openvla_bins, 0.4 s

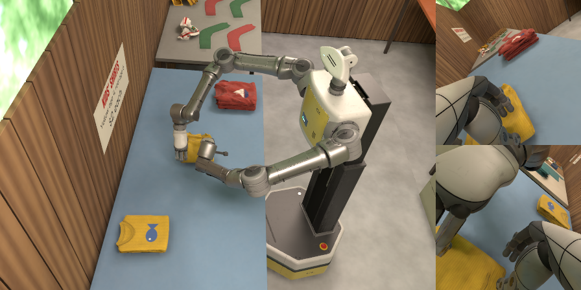R -173 44 2003, -4 56 83, 3 83 -56, 37, tips 14 24 134, 25 78 135, 7 77 135, -11 78 132. L -42 47 2012, -4 56 82, 3 83 -56, 37, tips 14 -24 134, 25 -77 135, 6 -77 135, -12 -78 131. Base. Camera 1590, 4 -67 -74

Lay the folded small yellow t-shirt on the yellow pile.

127 146 148 128 128 128 91 128 128 128 128 128 128 128 128 128 128 128 128 127 146 148 129 129 128 90 128 128 128 128 128 128 128 128 128 128 128 128 128 128 128
